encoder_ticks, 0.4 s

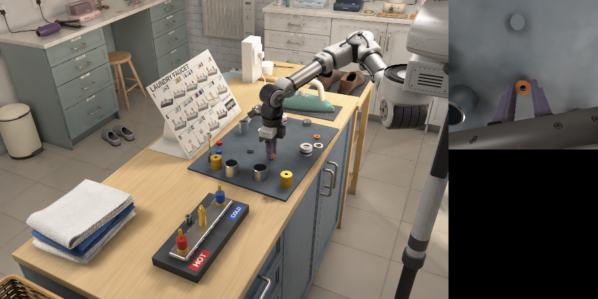R joints 60 100 -102 124 -88 75 59, 637 3 35, 0 0 -100, 6 -100 0, 24. Torso joints 676. Base. Camera 106 1108 838, 46 -70 -54, -85 -52 -5
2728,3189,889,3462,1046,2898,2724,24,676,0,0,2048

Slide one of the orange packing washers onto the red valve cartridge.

2659,3224,968,3456,1121,2945,2786,0,676,0,0,2048
